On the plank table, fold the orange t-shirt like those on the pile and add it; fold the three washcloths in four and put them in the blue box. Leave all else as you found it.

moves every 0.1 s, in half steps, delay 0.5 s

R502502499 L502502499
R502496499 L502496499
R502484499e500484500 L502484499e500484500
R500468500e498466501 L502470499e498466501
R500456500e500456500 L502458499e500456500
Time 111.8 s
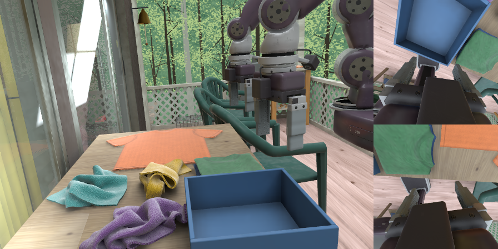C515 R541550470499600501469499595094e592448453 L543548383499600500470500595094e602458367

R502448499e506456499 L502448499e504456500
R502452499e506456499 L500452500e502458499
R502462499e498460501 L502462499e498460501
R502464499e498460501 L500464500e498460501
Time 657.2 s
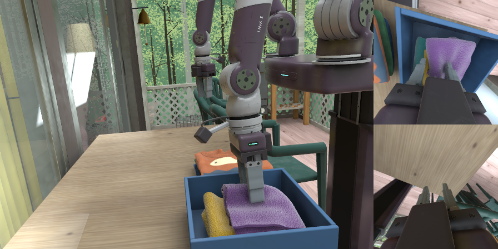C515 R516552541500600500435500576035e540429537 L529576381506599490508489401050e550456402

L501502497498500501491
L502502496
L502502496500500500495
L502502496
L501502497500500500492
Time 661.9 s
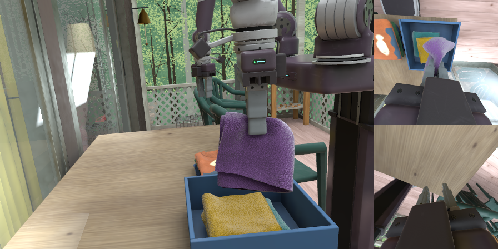C515 R516552541500600500435500576035e540429537 L529537365500600500492500400013e565433401

hold
hold
hold
hold
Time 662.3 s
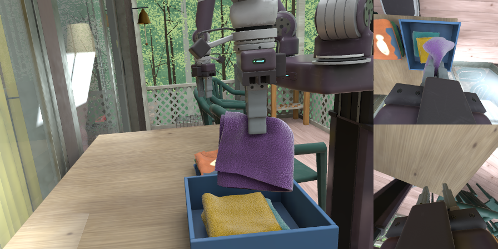C515 R516552541500600500435500576035e540429537 L529537365500600500492500400013e565433401

L503500501
hold
L498502501500508500500
L489502502498520501500
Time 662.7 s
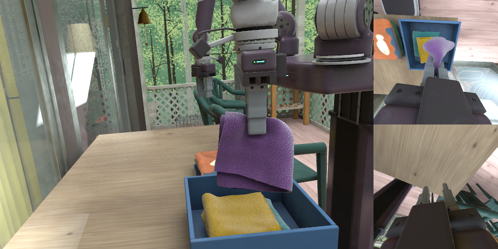C515 R516552541500600500435500576035e540429537 L529537365500600500491500400013e565433401

L484500501499528503500
L483500499499532503500
L483500499499532503500
L484500501499532503500
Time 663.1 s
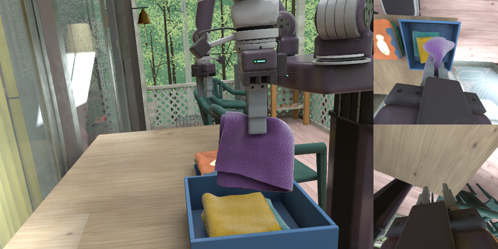C515 R516552541500600500435500576035e540429537 L529537365500600500490500400013e565433401

L484502501499532503500
L484502501499532503500
L484500501500530504500
L486500499500530504500
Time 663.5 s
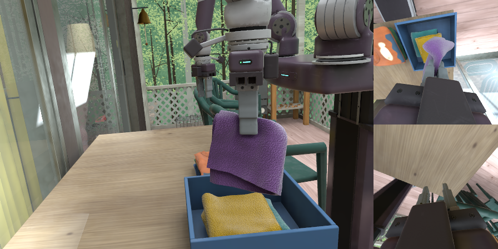C515 R516552541500600500435500576035e540429537 L525537365499600499470499405012e564434401

L486500499499532503500
L484500501498532504500
L484502501498530504500
L484504501498532504500
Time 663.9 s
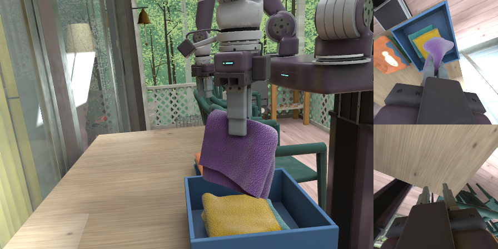C515 R516552541500600500435500576035e540429537 L521537365497600499449498414012e562435400

L483506499498532504500
L483506499498530504500
L486506499498530504500
L486506499496530505500
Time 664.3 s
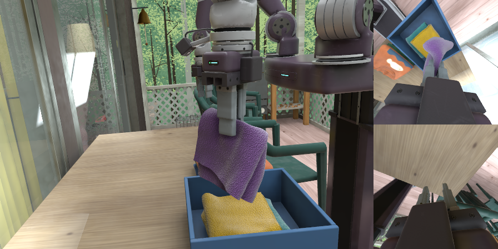C515 R516552541500600500435500576035e540429537 L518537365494600499431496428012e561435400

L486508499496532505500
L484508501498532504500
L484506501498530504500
L484506501496530505500
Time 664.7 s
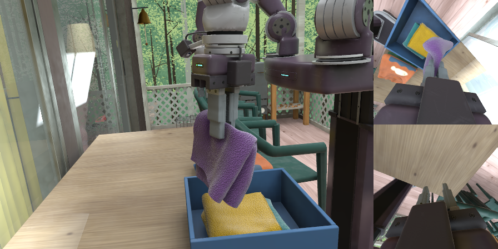C515 R516552541500600500435500576035e540429537 L514538365492600499416493446012e559437400

L486506499496532505500
L486506499495532503500
L488504500497524502500
hold
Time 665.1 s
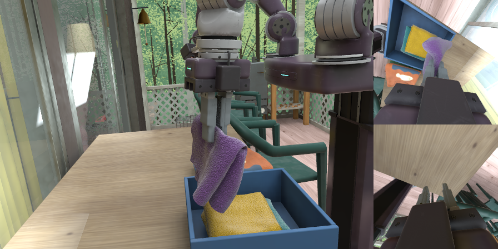C515 R516552541500600500435500576035e540429537 L510539365489599499406489467012e558438399

L500502500
hold
L503500501500502500500
hold
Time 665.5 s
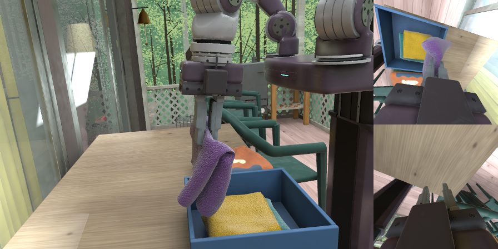C515 R516552541500600500435500576035e540429537 L506540365486599498402486489012e556439399

hold
L500502500
hold
hold
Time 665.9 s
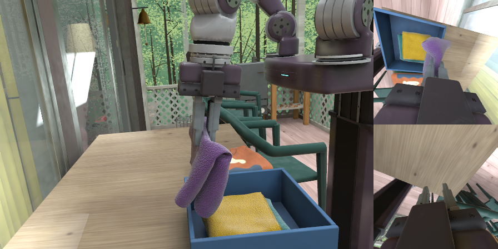C515 R516552541500600500435500576035e540429537 L506540365486599499401486492012e556440399

hold
hold
hold
hold
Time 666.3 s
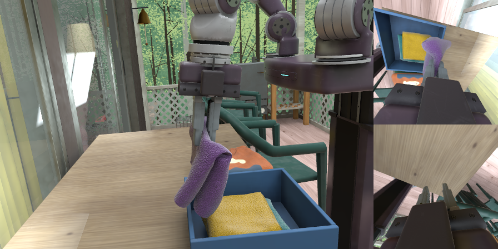C515 R516552541500600500435500576035e540429537 L506540364486599499401486492012e556440399

hold
hold
hold
hold
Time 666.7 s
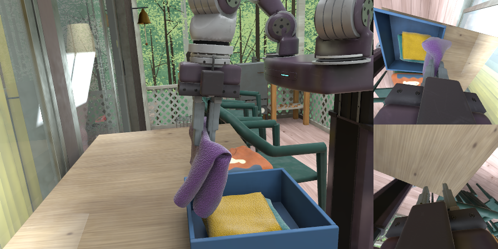C515 R516552541500600500435500576035e540429537 L506540365486599499401486492012e556440399

hold
hold
L492506498
L481512495
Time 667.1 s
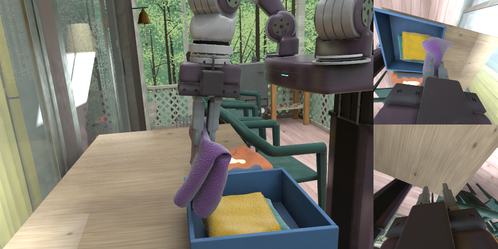C515 R516552541500600500435500576035e540429537 L506540364486599499401486492012e556440399

L475514494500500500500
L475516494
L479514496
L482514497
L482514497
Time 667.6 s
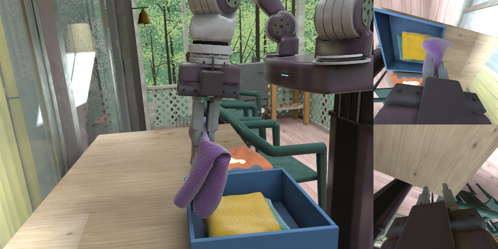C515 R516552541500600500435500576035e540429537 L505541364486599499401486492012e555441398

L480514498
L478510499
L476504499
L475502497
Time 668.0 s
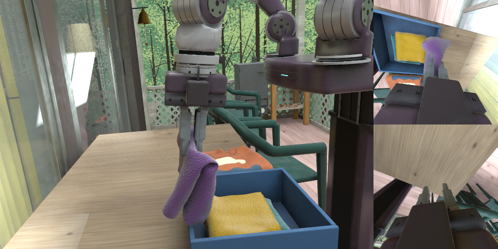C515 R516552541500600500435500576035e540429537 L500544363486599499401486492012e551445397

L473502498
L473500498
L473502498
L475502497
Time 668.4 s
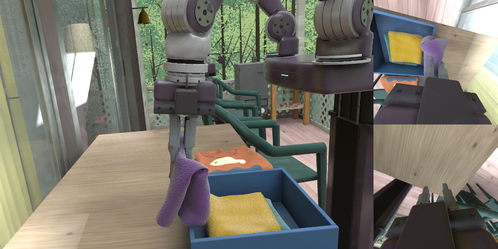C515 R516552541500600500435500576035e540429537 L495546363486599499401486492012e548448396

L476502499
L486502499
L496500500
hold
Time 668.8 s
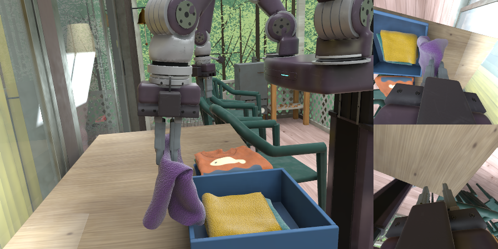C515 R516552541500600500435500576035e540429537 L489547362486599499401486492012e544452395

hold
hold
hold
hold
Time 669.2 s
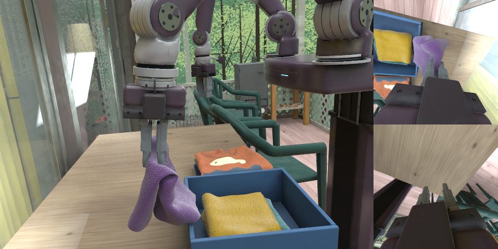C515 R516552541500600500435500576035e540429537 L484547362486599499401486492012e541455395

hold
hold
hold
hold
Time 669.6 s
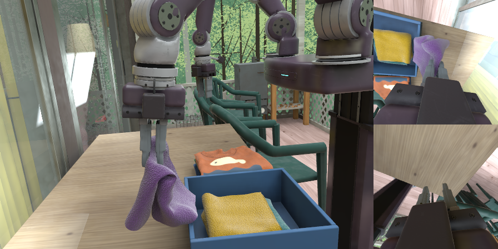C515 R516552541500600500435500576035e540429537 L484547362486599499401486492012e541455395

hold
hold
hold
hold
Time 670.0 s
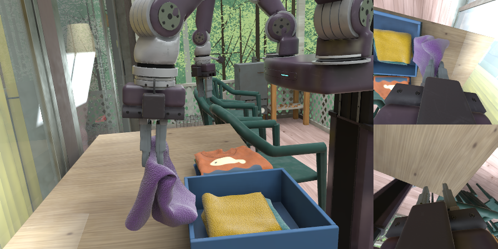C515 R516552541500600500435500576035e540429537 L484547362486599499401486492012e541455395

hold
hold
hold
hold
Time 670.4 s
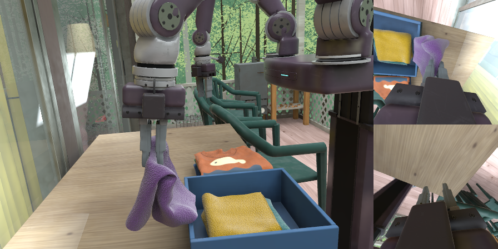C515 R516552541500600500435500576035e540429537 L484547362486599499401486492012e541455395

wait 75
L508500502500502493500
L515500502501502486500
L520500502501500483500
L520500502501500483500
L525498503501502486500
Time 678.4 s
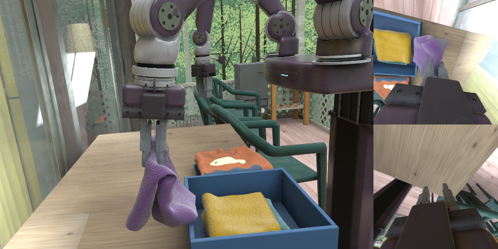C515 R516552541500600500435500576035e540429537 L484547362486599499401486492012e541455395

Re500498500 L534500505502500487500e499486498
L536500506503500489500e502480499
L536500506501500490500e506486501
L535500504500500488500e507490503
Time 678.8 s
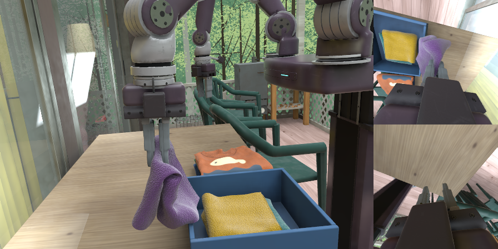C515 R516552541500600500435500576035e540429537 L487547362495600500400495491012e540456395

Re506502499 L534502505500500488500e502494499
L533502503501500490500e502492499
L534502505503500489500e503494501
Re500498500 L532502506503500489500e501492497
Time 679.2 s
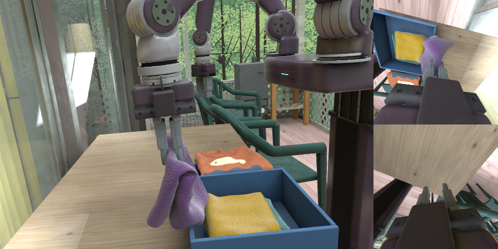C515 R516552541500600500435500576035e539429537 L493546363503600500400503492012e540454395

L529504505501500490500e500494500
L520502502e500496500
Le497498499
L503500501501500497500
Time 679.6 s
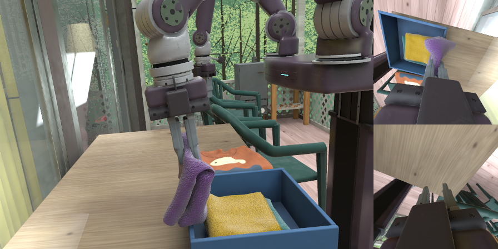C515 R516552541500600500435500576035e540429536 L500547363510599501401510492012e541451395

hold
hold
hold
hold
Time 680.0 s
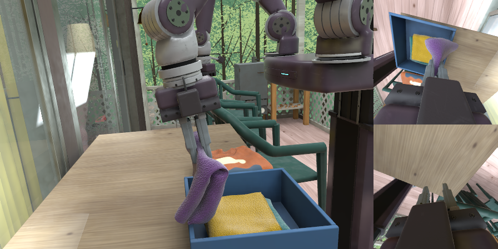C515 R516552541500600500435500576035e540429536 L505547364515599501401515492012e542450395

hold
L511506503499500506500
L522510505498500513500
L528510504498500515500
L528510504498498515500
L526512505498500515500
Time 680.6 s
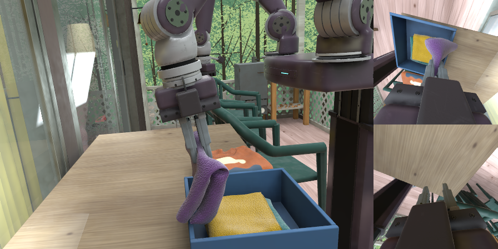C515 R516552541500600500435500576035e539429537 L505547364516599501402516492012e542450394

L528512504499500517500
L527512502499500517500
L527512502499500517500
L528514504499500514500
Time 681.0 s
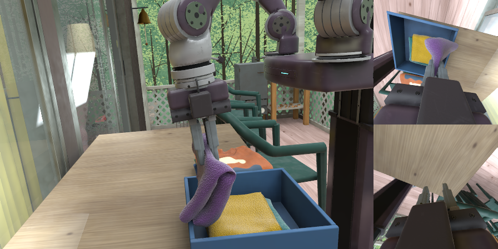C515 R516552541500600500435500576035e539429537 L509549364508600500401508492012e545446395

L525514503498500513500
L525514503498500513500
L525516503500500512500
L524518504501500509500
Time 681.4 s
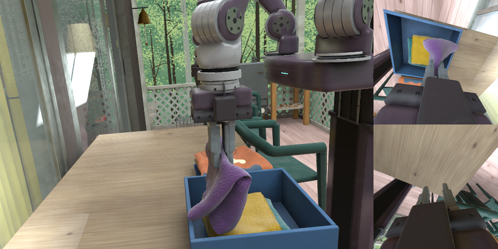C515 R516552541500600500435500576035e539429537 L514551365496600499400496492012e551442394

L521518504
L520520502499500503500
L520522502
L520522502499498503500
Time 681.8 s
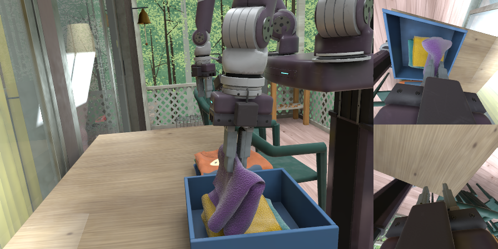C515 R516552541500600500435500576035e539429537 L520554366486599498401486492012e556440393

L518520503
L511510503499500503500
hold
hold
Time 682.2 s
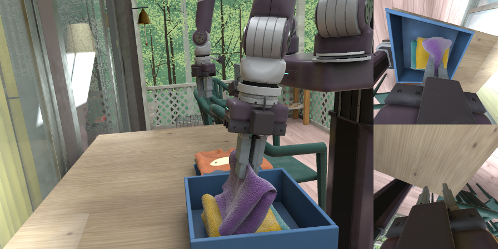C515 R516552541500600500435500576035e539429537 L524558366483598499402483492012e559442392

hold
L500502500
hold
L502502499
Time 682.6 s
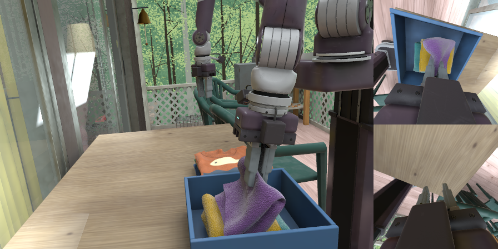C515 R516552541500600500435500576035e539429537 L528562366481598498402481491012e560444391

L504506500
L507508500500500500500
L508510502
L508510502
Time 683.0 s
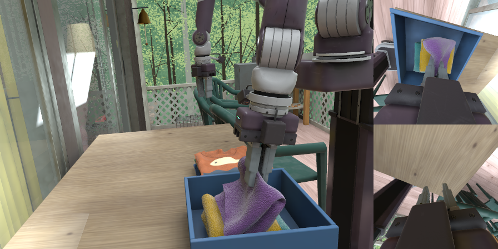C515 R516552541500600500435500576035e539429537 L528562366481598498402481491012e560444391

L507510500500500500500
L507510500
L507510500500500500500
L507510500499500498500
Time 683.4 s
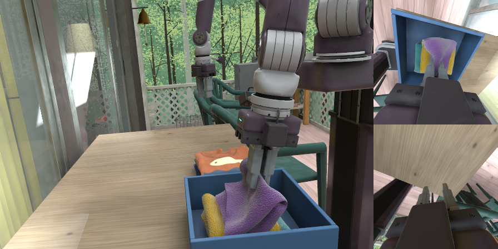C515 R516552541500600500435500576035e539429537 L529563366482598498402482491012e560445391

L508510502
L507510503500500500500
L507508500
L507508500500500500500
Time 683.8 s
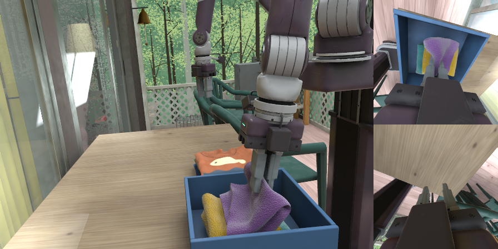C515 R516552541500600500435500576035e539429537 L531566366482598498402482492012e560447390

L507510500
L507512500501500497500
L507510500
L506510501
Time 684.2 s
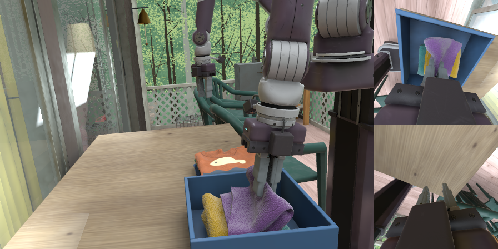C515 R516552541500600500435500576035e539429537 L532568367484599498402483492012e560448389

L506510501
L507510500500500500500
L508510502
L508512502499500498500
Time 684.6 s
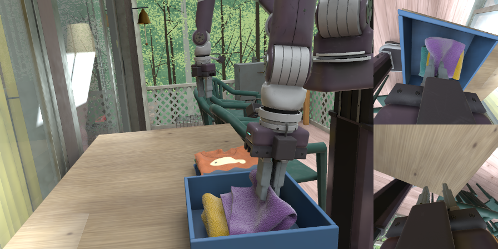C515 R516552541500600500435500576035e539429537 L533570367485599499401485492012e560449388

L506510501499500498500
L506510501501500497500
L507512500
L507512500
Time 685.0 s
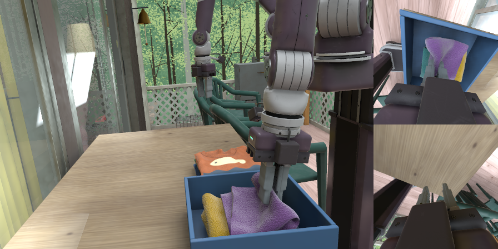C515 R516552541500600500435500576035e539429537 L535572367485599499401485492012e560451388

L506508501
hold
hold
L500502500499500498506
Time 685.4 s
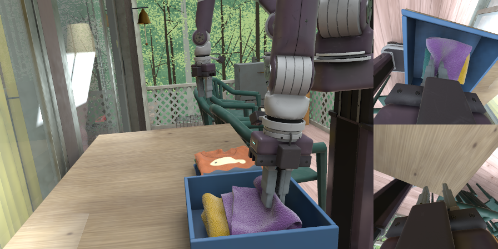C515 R516552541500600500435500576035e539429537 L536574367487599499401487492012e560452387

L501502502499500498510
L501500502500500500505
L503500501502500499505
hold
